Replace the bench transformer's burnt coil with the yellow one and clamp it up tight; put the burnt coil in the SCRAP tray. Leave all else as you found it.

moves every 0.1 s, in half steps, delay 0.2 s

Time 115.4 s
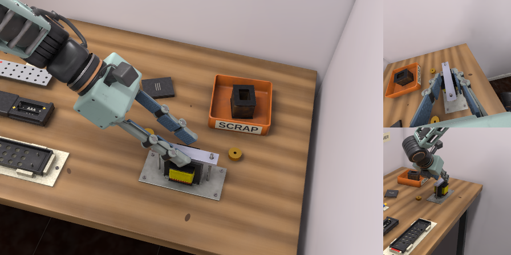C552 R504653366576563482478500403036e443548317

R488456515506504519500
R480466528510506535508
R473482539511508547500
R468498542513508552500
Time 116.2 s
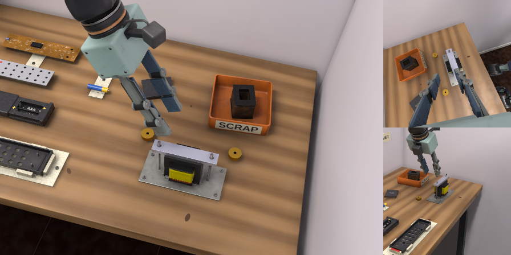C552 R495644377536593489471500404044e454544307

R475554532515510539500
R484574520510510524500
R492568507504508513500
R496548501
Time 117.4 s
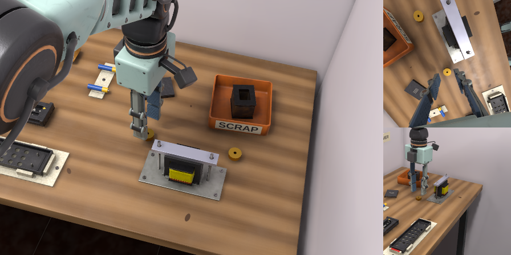C552 R489664386499600500462500408036e467554311

R500522500
R500520500
R498512501
hold
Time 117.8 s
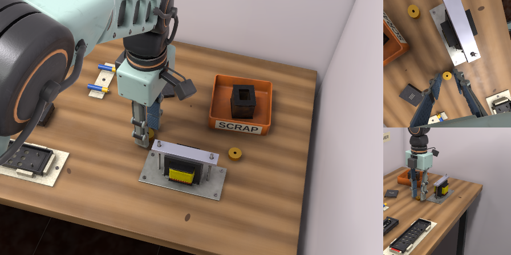C552 R489669386499600500462500408036e468556313

hold
R500500500500500500482
hold
hold
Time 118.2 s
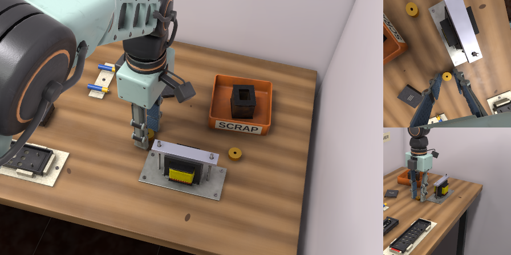C552 R488670386499600500462500408036e468556313

hold
hold
hold
R500500500500500500494
hold
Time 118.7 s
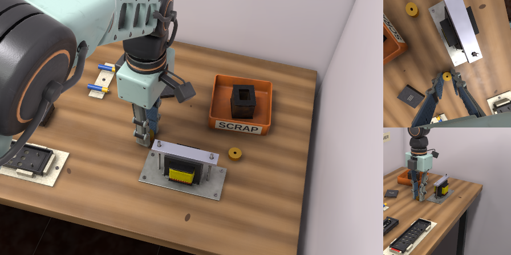C552 R488670386499600500462500408022e468556313

hold
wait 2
R500478500
R501452502
R501422502
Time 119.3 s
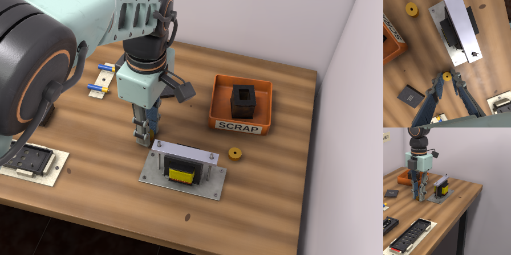C552 R488668386499600500462499408022e468555312

R502406499500498500500
R506408487500486500500
R509424476500468500500
R516456459500440500500
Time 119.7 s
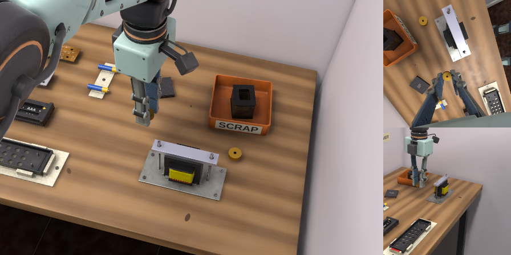C552 R489652385500600500464500407022e465551308

R521486442498416501500
R523500435501408502500
R522502440501414502500
R514510460500440500500
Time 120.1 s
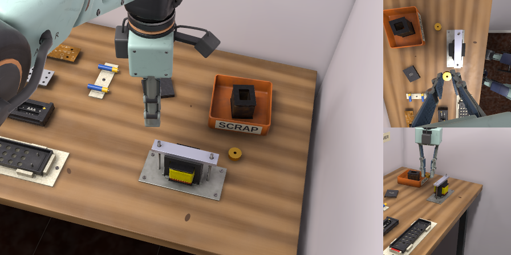C552 R493644373500600500521500402022e466544296

R506516481498470501500
R502512493498490501500
hold
hold
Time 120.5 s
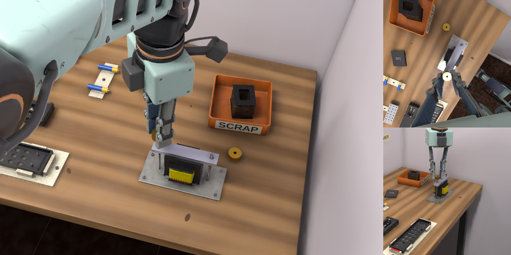C552 R495646368499600500548500412022e468543292

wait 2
R500504500
R500510500
R500512500
R500510500
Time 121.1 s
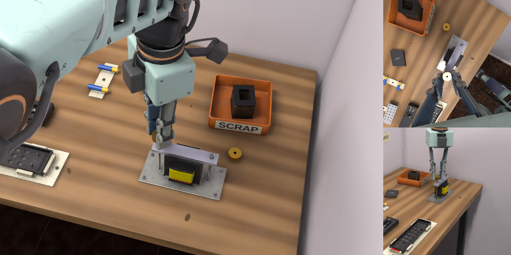C552 R495647367500600500548500413022e468543292

R500510500
R500510500
R500510500
R500510500
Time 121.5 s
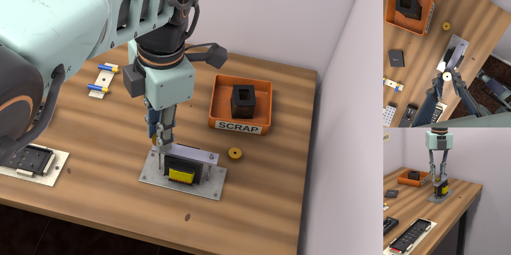C552 R495649368500600500548500412022e469544292

hold
R500500500
hold
hold
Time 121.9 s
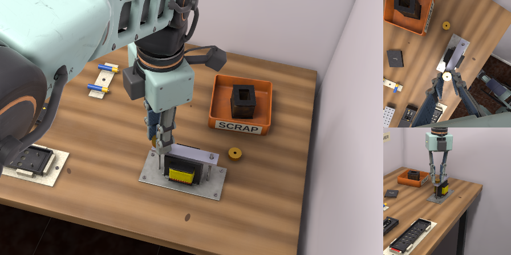C552 R495650368500600500548500412022e469544293

hold
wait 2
R500502500500546500505
R500502500499594498500
R502502499499610498500
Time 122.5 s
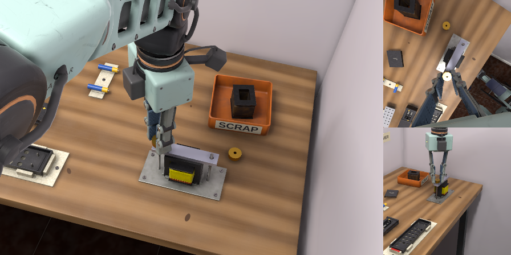C552 R495650368500600500544500410022e468544293

R502502499499610498500
R502504499499610498500
R502504499499612498500
R502504499497612499500
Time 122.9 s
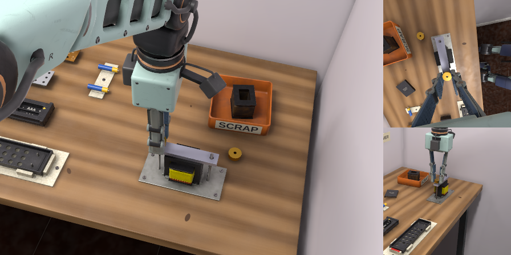C552 R495650368500600501464500407022e463542296

R502504499497612499500
R502504499497610499500
R502504499497610499500
R502504499497612499500
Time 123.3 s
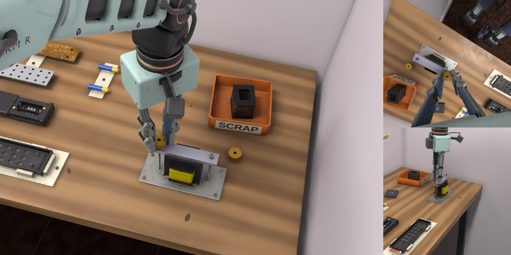C552 R495650368500600501410500456022e459541298

R502504499499612498500
R501504497499610498500
R501504497499610498500
R502502499497610499500
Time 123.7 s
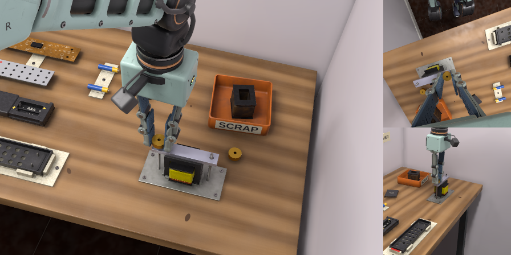C552 R495650368500600501407500537022e455541301

R502502499497612499500
R501502497499612498500
R503502497499612498500
R504502499497610499500
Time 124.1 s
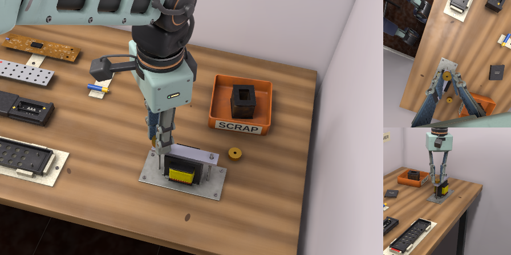C552 R495650368500600501477499597022e449541304

R504502499497612499500
R504502499497612499500
R504502499499610498500e485504511
R504502499499612496500
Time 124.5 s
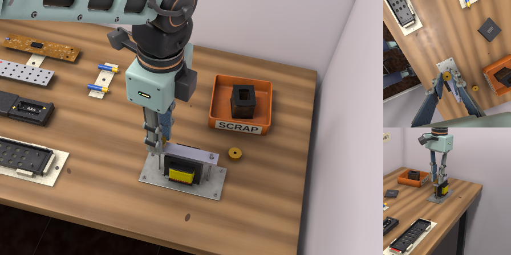C552 R495650368499600501548500588022e446541307

R504502499497612499500
R504502499497612499500
R504502499499602496500
R504502499499566498500
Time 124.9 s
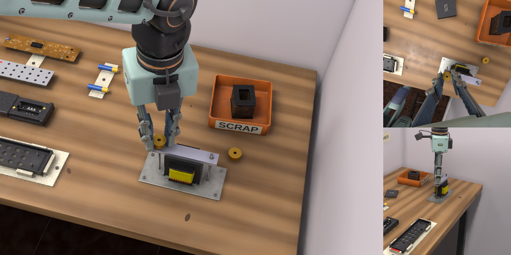C552 R495650368499600501598501522022e442542310

hold
hold
hold
R500500500500500500500
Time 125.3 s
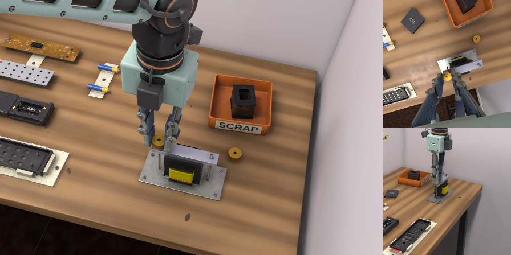C552 R495650368499600501596501472022e439543312

hold
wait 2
R500500500500498500510
R500500500500500500508
R500500500500500500500
